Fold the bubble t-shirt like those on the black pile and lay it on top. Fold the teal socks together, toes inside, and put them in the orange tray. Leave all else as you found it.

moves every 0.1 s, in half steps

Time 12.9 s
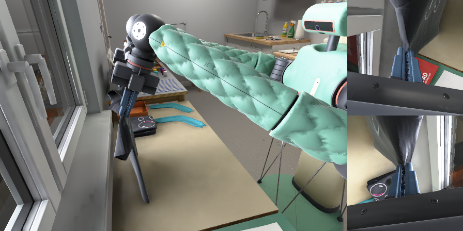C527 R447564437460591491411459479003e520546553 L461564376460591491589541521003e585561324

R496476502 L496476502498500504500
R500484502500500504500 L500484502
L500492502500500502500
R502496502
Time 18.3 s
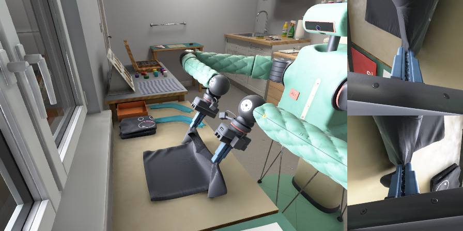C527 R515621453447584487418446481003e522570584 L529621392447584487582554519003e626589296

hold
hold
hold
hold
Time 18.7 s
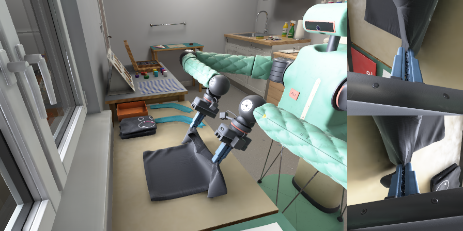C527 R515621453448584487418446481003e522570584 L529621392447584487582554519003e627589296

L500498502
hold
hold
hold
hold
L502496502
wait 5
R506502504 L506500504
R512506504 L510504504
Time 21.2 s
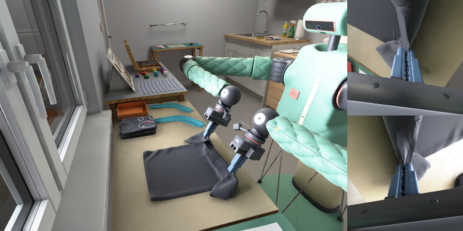C527 R531636457451587488416450480003e521579583 L545636396451586488584550520003e633595294

R524526506502500496500 L522526506502500496500
R522526506 L522526508
R518524506e498512498 L520524506500500496500
R518522506500500498500 L518520506
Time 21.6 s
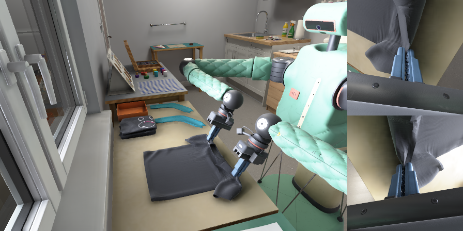C527 R535642458453588489415452480003e521582582 L549642397453588489585548520003e635597293

R512512504 L512514504500500498500
R508506502500500498500 L508506504
R504502502
L502498502
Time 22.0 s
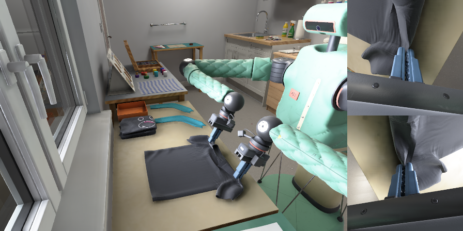C527 R537644458454588489414453480003e521583582 L551644397454588489586547520003e636599293

R502498502
hold
R502498502500500500510 L502498502500500500510
R502498502500500500509 L502498502500500500508
R500496502500502500515 L502496502500500500512
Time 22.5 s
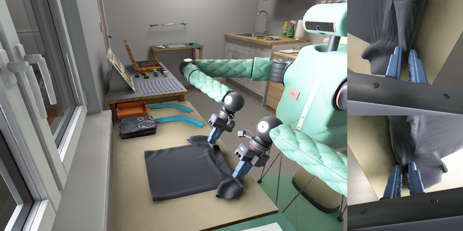C527 R537644458454588489414453480013e521583582 L551644397454588490586547521011e636599293

hold
R502496502 L502494500498500498500
R504496502502500498500 L502494500500502496500
R506496504502500494500 L504496502500502494500
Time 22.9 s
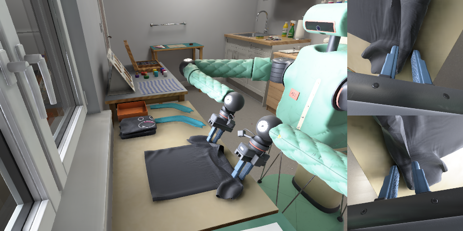C527 R537644458455589490414454480024e521583582 L551644397455589490587546520024e636598293

R508496504502500492500 L508496504502500494500
R510496504500500492500 L510496506502498492500
R514496504502500488500 L514496506502500488500e492492502
R518496506504500484500 L518496506502500484500
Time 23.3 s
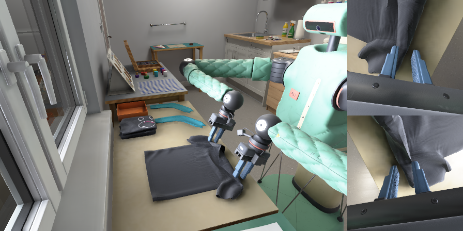C527 R539644459459591491411458480024e521583582 L553644398460591491589541521024e635597293

R522496506504500484500 L522494506504500482500
R526496508504500484500 L526494508504500482500
R528494508504500484500 L528492508504500484500
R526492508502500484500 L526492508504500486500
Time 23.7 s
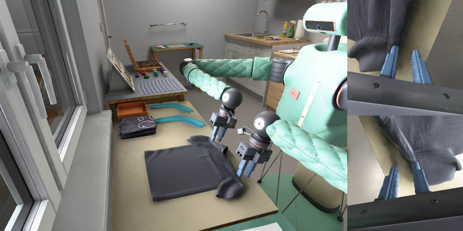C527 R544643460472596494407471479024e521583582 L558643399472596493593529522024e634596293

R520492506502500486500 L520492506502500488500
R514490504502500488500 L514492504502500488500
R506486504502500492500 L506486502502500490500
R498478504502500494505 L500476498502500494505
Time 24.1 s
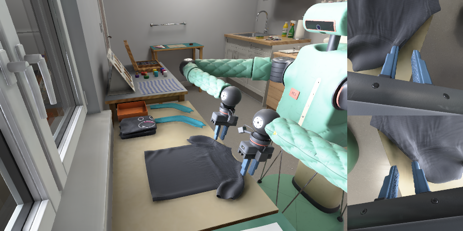C527 R546642461480598495405479478024e521583583 L561642399480598495595520522024e634595294

R492464508502500496500 L496462492500500496500
R488452510500500496500 L492452488500500496500
R486442512500500496500 L490442486500500496500
R482436512500500496505 L490436486500500496506
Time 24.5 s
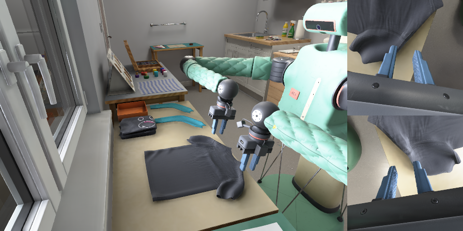C527 R544633462483598496404483478029e522579586 L559633397483598496596517522029e634591293

R482434512502500496500e506466514 L488432484500500496500e496470498
R482436512e506466512 L488434484502500496500e496470500
R484440510500500498500e506474514 L490440486
R486448510500500498506e506480508 L492450488500500498505
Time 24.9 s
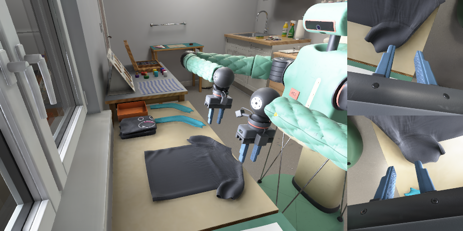C527 R540620464485599497404485478034e524571589 L557620393486599497596515522035e634585293

R490462508500500498500 L494462492
R494474506500500498500 L496472496
R498486504
L500494500
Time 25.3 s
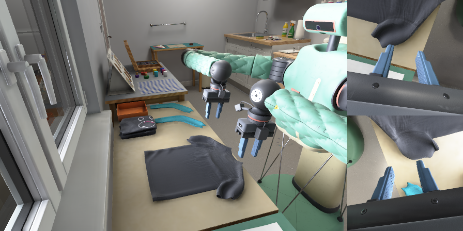C527 R538615465487599497403486478040e525569590 L555615392486599497597514522040e634583293

hold
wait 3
R498498498500502500500 L500498502500498498500
R496500494500504500500 L500498502500496498500
R492502488500508500500 L500500500500492500500
